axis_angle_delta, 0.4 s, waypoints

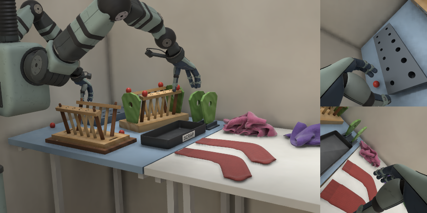R 503 -358 252, -1 0 -100, 100 0 -1, 81, tips 13 -10 103, 18 89 104, 3 90 105, -11 90 102. L 561 325 117, -7 -1 -100, -90 -43 7, 51, tips 12 -7 105, 20 -72 106, 6 -71 105, -8 -34 55. Base. Camera -658 -1449 531, 67 71 -21, 72 -70 -4

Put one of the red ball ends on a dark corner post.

right position: 0.0 0.0 0.0
left position: 3.6 9.0 -4.6; rotation: 0.13 -0.53 0.84 7.7; gripper: 5.2; index: 0.0 0.0 0.0; middle: 0.0 0.0 0.0; ring: 0.0 0.0 0.0
base: 0.0 0.0 0.0
